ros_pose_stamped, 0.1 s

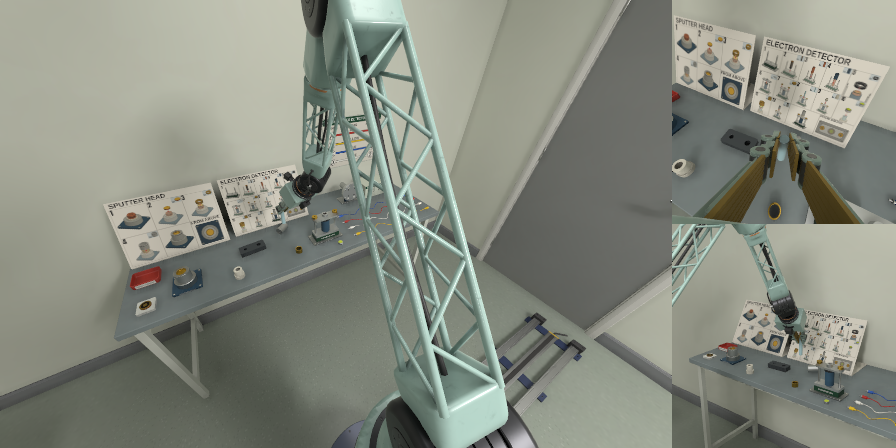R 920 -36 214, 68 22 -70, 30 -95 -1, 16. Base. Camera 56 168 776, 69 -39 -61, -49 -87 0
pose: {position: {x: 0.9202, y: -0.0358, z: 0.2144}, orientation: {x: -0.912, y: -0.137, z: -0.382, w: 0.062}}
gripper: {position: 0.0162}
base: {forward: 0.0000, left: 0.0000, turn_left: 0.000}

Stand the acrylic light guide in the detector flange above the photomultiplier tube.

pose: {position: {x: 0.9075, y: -0.0872, z: 0.2284}, orientation: {x: -0.919, y: -0.094, z: -0.382, w: 0.041}}
gripper: {position: 0.0003}
